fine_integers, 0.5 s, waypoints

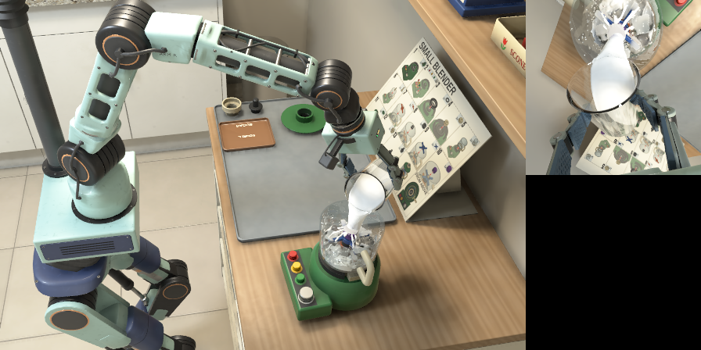R 609 -173 255, 42 4 -91, -77 55 -33, 79. Base. Camera 246 -964 1080, 12 71 -70, 99 -16 0
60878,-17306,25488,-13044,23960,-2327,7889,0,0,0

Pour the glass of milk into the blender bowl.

60348,-17873,26595,-11669,22348,-1205,6969,-2,-25,-2
